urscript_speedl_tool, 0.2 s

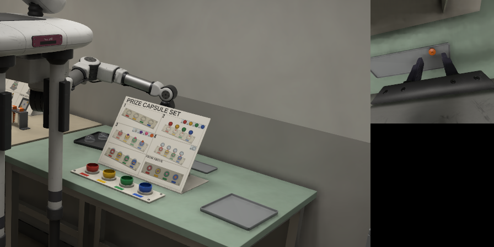R -27 684 2172, 0 100 0, -84 -1 54, 46. Base. Camera 1610, 3 26 97, 100 -10 0

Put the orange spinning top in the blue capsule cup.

speedl(in_tool([-0.001, 0.004, 0.059, 0.00, 0.00, 0.00]), a=5)
rq_move(149)
set_base([0.000, 0.000, 0.00])
